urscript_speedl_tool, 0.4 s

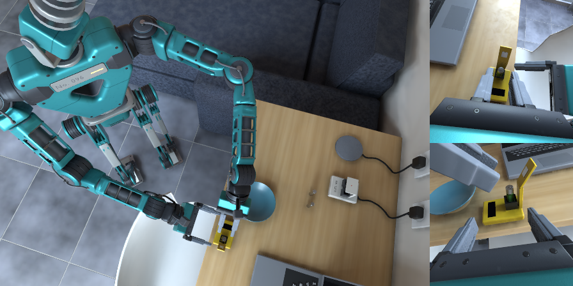R -12 1011 73, 85 45 -27, -30 0 -95, 94. L 38 946 64, -20 70 -68, -96 0 29, 32. Camera 1047, 0 93 35, 100 0 0

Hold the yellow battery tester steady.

speedl(in_tool([-0.005, 0.001, 0.054, 0.00, 0.00, 0.00]), a=5) # right
rq_move(0) # right
speedl(in_tool([0.000, 0.000, 0.000, 0.00, 0.00, 0.00]), a=5) # left
rq_move(170) # left
